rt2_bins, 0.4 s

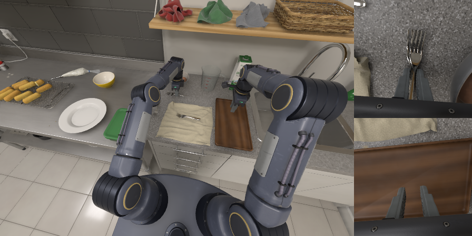R 571 -200 84, 0 0 -100, 100 0 0, 25. L 696 145 15, 2 0 -100, 100 1 2, 10. Base. Head 11 54. Camera 47 14 635, 58 12 -81, 20 -98 0

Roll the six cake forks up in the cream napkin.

0 128 128 128 128 128 128 198 127 128 127 129 130 128 248 128 128 128 128 128
